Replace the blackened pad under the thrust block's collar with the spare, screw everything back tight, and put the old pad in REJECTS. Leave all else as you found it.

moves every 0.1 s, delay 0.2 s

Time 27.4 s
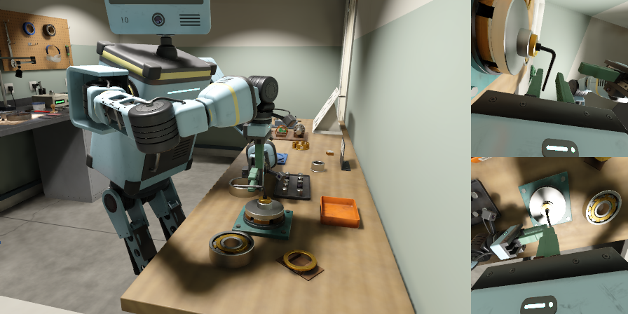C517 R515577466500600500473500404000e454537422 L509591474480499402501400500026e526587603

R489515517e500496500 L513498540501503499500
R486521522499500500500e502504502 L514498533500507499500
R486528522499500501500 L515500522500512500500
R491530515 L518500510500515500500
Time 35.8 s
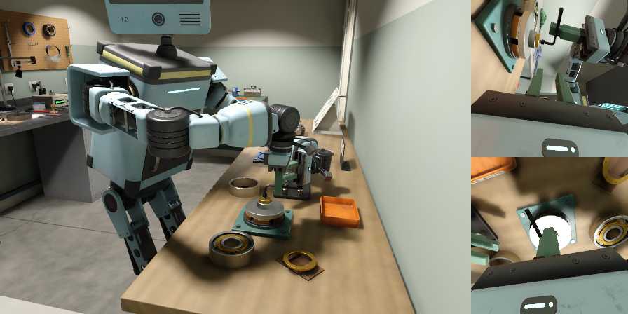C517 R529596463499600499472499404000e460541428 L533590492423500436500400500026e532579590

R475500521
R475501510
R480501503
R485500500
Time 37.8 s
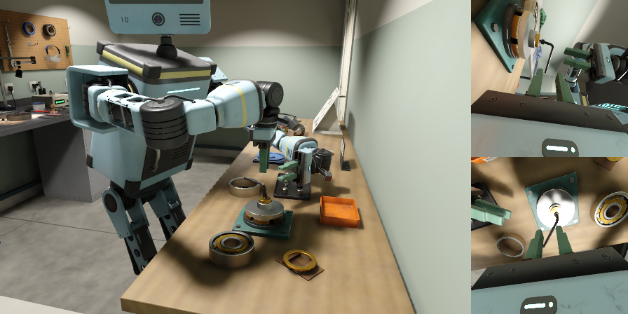C517 R519580469500600499472499404026e458536426 L533590492423500436500400500026e532579590

R499497497
hold
hold
hold
L495500496
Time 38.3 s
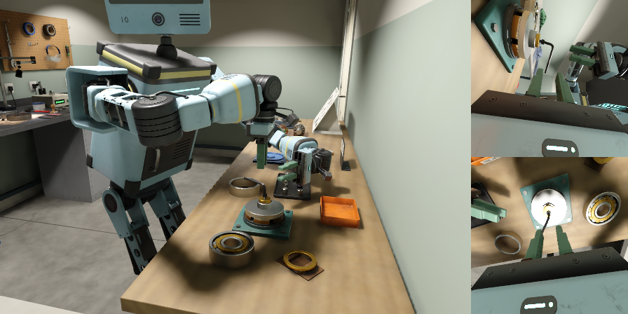C517 R517577466499600499472499404026e456534423 L533590492423500436500400500026e532579590

L489499492500501500500
L481499485
L475499479500501500500
L470499476500502500500
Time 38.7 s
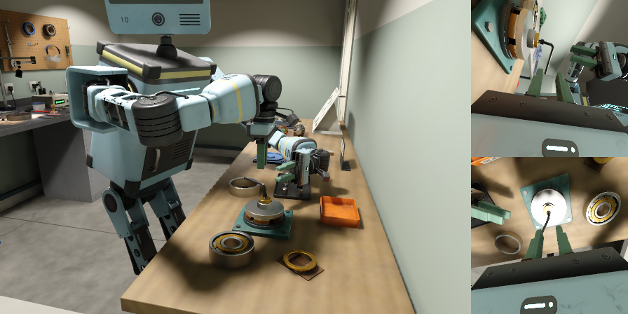C517 R517577466499600499472499404026e456534423 L528590488422500437500400500026e532580589

L470499476
L474499479
L480500484
L485500489
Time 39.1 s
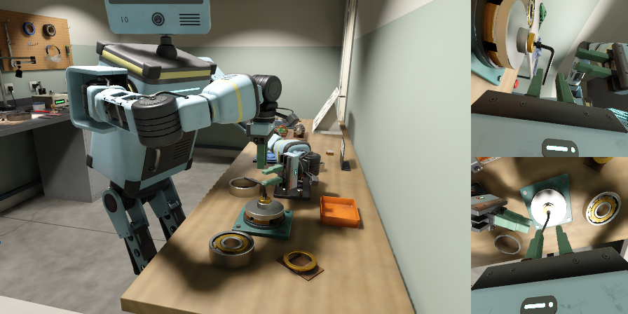C517 R517577466499600499472499404026e456534423 L517589479421500438500400500026e530582584

L489500492501501501500
L493499494
L496499496500500500500
hold
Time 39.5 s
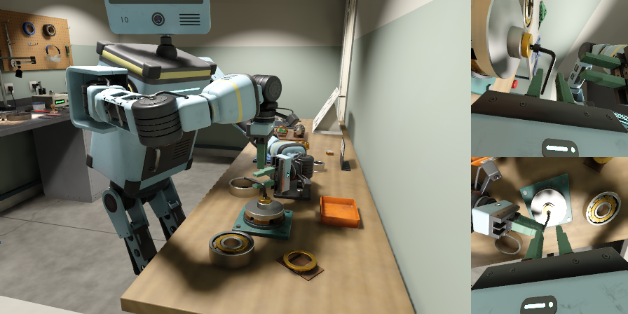C517 R517577466499600499472499404026e456534423 L511589475421500439500400499026e528583581

hold
L500500500500500500474
hold
hold
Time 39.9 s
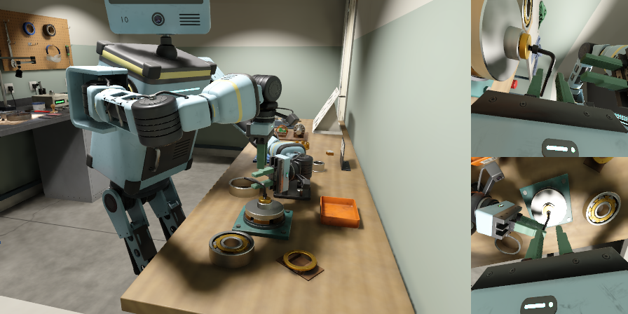C517 R517577466499600499472499404026e456534423 L510589474421500439500400500026e528583580

hold
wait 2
L500498500
L500496500
L500494500
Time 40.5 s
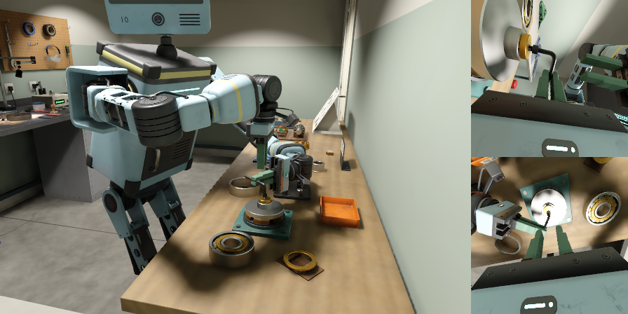C517 R517577466499600499472499404026e456534423 L510589474421500439500400499006e528583580

L501493500
L502492502
L505492505
L512490513
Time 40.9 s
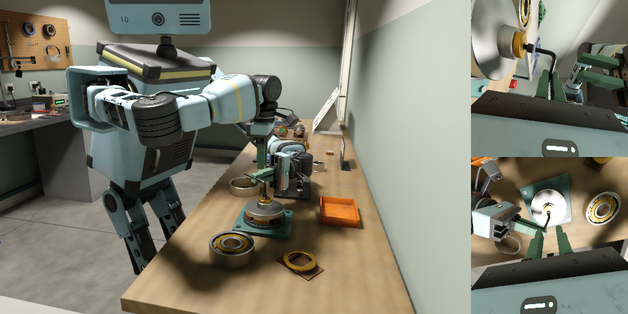C517 R517577466499600499472499404026e456534423 L511586474421500439500400500006e529582581

R500501500 L519488522
R501506500 L522489535
R502514500 L520490544
R504525499 L516492550
